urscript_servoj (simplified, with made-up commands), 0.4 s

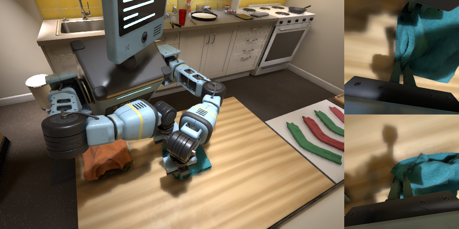R joints 143 12 -104 111 -80 71 112, 411 20 19, 4 6 -100, 25 96 7, 9. L joints 127 4 -90 73 94 -97 -125, 537 -15 22, -8 8 -99, 26 96 6, 9. Torso joints 275. Base. Camera 781 -255 648, -58 45 -68, 59 81 4
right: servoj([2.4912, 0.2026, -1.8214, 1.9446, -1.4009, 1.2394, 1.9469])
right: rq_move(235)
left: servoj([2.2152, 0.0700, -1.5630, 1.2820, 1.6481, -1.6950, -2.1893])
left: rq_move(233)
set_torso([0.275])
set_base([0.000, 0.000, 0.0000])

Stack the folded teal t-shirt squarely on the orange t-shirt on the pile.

right: servoj([2.5066, 0.1943, -1.8053, 1.9325, -1.3752, 1.2641, 1.9403])
right: rq_move(238)
left: servoj([2.2230, 0.0800, -1.5498, 1.2857, 1.6578, -1.7097, -2.1941])
left: rq_move(244)
set_base([0.000, 0.000, -0.0002])
